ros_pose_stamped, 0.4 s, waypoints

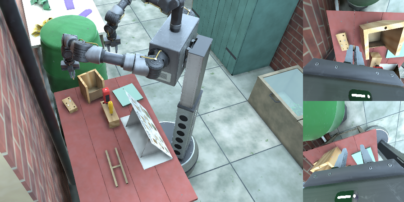R 508 -54 236, 0 0 -100, -75 -66 0, 40. L 633 266 222, 1 0 -100, -83 -56 -1, 6. Base. Camera -359 1340 1576, 24 -61 -75, -91 -41 4
right_pose: {position: {x: 0.5076, y: -0.0538, z: 0.2360}, orientation: {x: 0.912, y: -0.410, z: -0.002, w: 0.001}}
right_gripper: {position: 0.0397}
left_pose: {position: {x: 0.6328, y: 0.2656, z: 0.2220}, orientation: {x: -0.883, y: 0.469, z: -0.003, w: 0.003}}
left_gripper: {position: 0.0062}
base: {forward: 0.0000, left: 0.0000, turn_left: 0.000}

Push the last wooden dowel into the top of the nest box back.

right_pose: {position: {x: 0.5077, y: -0.0538, z: 0.2360}, orientation: {x: 0.912, y: -0.410, z: -0.002, w: 0.001}}
left_pose: {position: {x: 0.6069, y: 0.1735, z: 0.2348}, orientation: {x: -0.811, y: 0.585, z: -0.002, w: 0.000}}
left_gripper: {position: 0.0000}
